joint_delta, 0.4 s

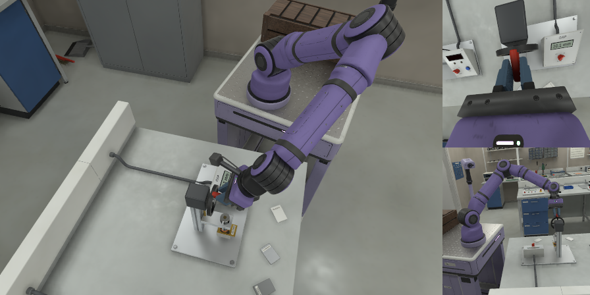R joints 119 -48 117 98 10 52 -100, 846 40 288, 14 -55 -82, -97 -23 -1, 16. Camera 1185 212 1002, -53 -29 -80, -47 88 0

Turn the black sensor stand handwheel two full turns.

R499501500502499501499498
